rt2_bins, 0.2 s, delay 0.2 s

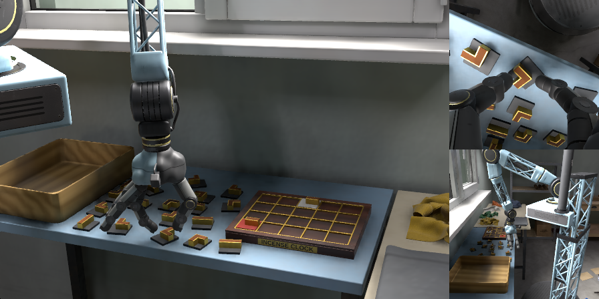R 413 114 43, 2 -1 -100, -85 53 -3, 32, tips 0 -28 175, 30 124 157, 0 27 178, -30 124 157. Camera -61 -992 624, 47 82 -33, 86 -51 -3

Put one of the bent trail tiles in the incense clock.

0 128 128 126 128 128 128 202 128 128 128 128 128 128 128 128 128 128 128 128
